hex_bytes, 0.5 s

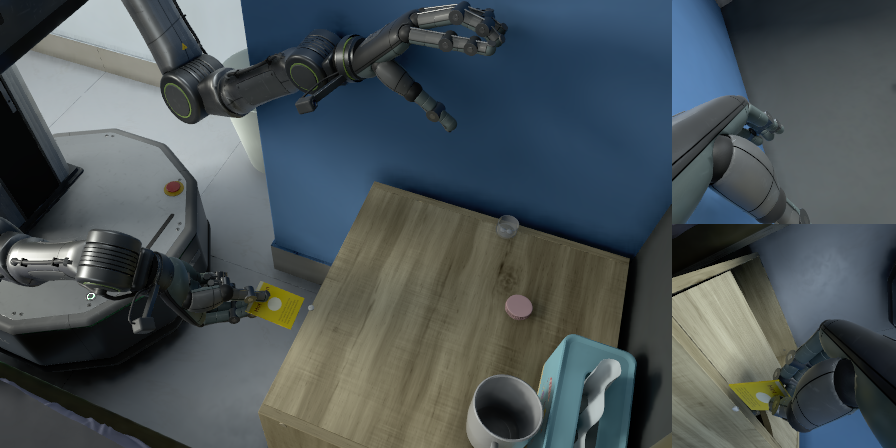R -129 837 492, 95 22 20, -23 97 4, 0, tips 18 43 148, 28 60 149, 8 60 149, -12 49 70, -26 48 64. L 161 491 601, 83 20 -52, -19 98 8, 114, tips 18 13 147, 25 -124 148, 5 -125 149, -15 -125 145, -33 -123 122. Camera 842, 0 79 61, 100 0 0

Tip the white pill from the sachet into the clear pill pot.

82F88F8809BB89672DFFF81380C7F7800800800800800800800800800800800800801800800800800800000800800800800800800800800800800800800800800800
